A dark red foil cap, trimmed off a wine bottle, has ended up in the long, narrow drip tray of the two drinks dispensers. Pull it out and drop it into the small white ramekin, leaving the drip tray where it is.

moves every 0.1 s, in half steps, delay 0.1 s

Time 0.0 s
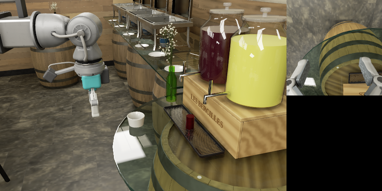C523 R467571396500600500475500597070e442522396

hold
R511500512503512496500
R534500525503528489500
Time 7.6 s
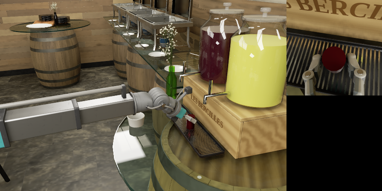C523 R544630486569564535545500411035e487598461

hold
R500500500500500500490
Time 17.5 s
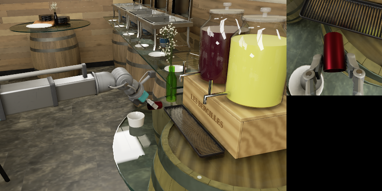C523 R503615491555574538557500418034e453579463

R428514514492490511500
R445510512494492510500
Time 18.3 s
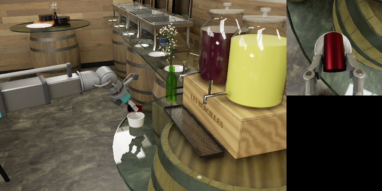C523 R485619495544582536564500423034e441579466

R502520504486500519500
R503524510481498524500
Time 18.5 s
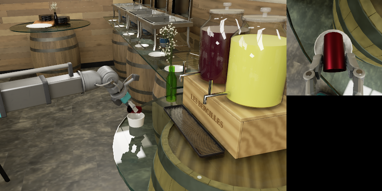C523 R485621495540585533564500423034e442579467

R498526505477498529500
R499522503475498530500
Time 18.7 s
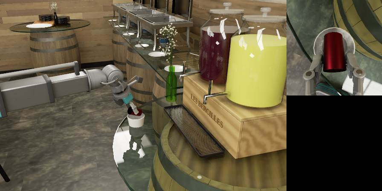C523 R485624496528593525565501424034e449579473

R504518500476498527500
R506512503480500522500
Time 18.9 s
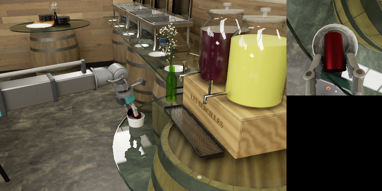C523 R485626496518597517565500424034e454579477

R504508503485500518514
R502502499490498510500
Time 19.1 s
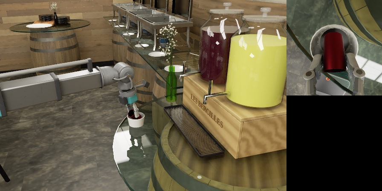C523 R486627497513598512565500424034e456579479

hold
hold
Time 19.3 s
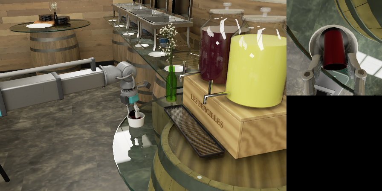C523 R486627497510599509566500425040e459579481

hold
hold
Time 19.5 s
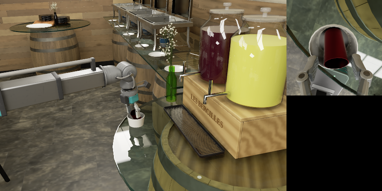C523 R486627496510599509566500425048e459579481

hold
hold
R498496501510502490522
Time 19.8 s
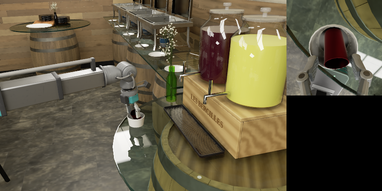C523 R486627496510599509566500425048e459579481

R494492497519502480500
R490486490522502474500
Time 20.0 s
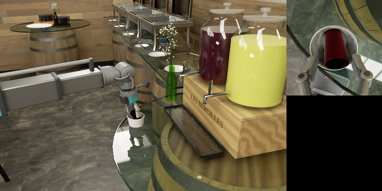C523 R486627497515598514565501424050e458579480

R490478490525502470500
R482474485525502470500
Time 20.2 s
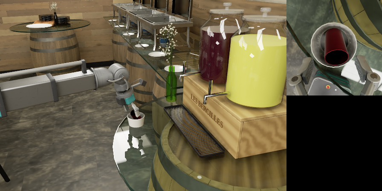C523 R485625495525594522565500424064e452579475

R471470477526504472500
R465466469525504470500
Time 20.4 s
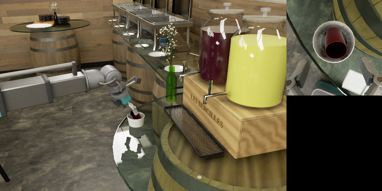C523 R482622494536589530564500423070e445579469

R457462464525504470500
R453460460523502471500
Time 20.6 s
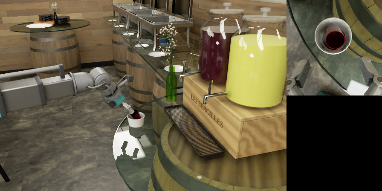C523 R478618490546581537563501422070e436579463

R453458460523502471500
R463460466521504475500
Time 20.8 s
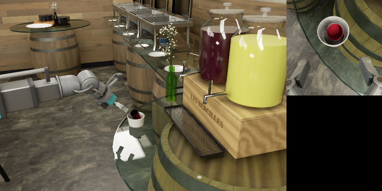C523 R473614485554572544562501422070e426579455

R471470472514504481500
R486482487508502489500
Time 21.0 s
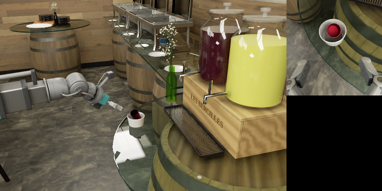C523 R469610482561563548561501421070e418579449

hold
hold
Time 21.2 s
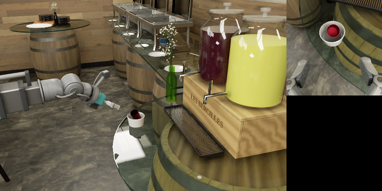C523 R468608481563560549560501420070e414579447

R500500500
hold
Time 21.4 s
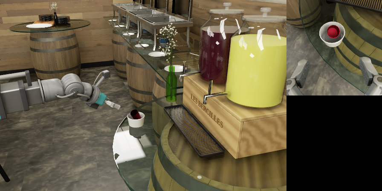C523 R468608481563560549560501420070e414579447

hold
hold
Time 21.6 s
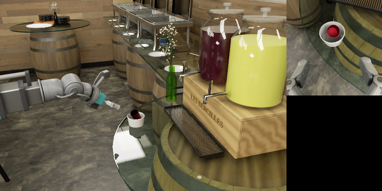C523 R468609481563560549560501420070e414579447

hold
hold
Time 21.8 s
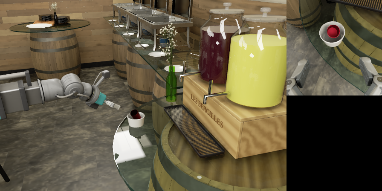C523 R468609481563560549560501420070e414579447

hold
hold
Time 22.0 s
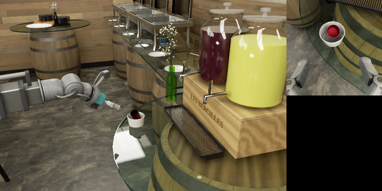C523 R468609481563560549560501420070e414579447

done
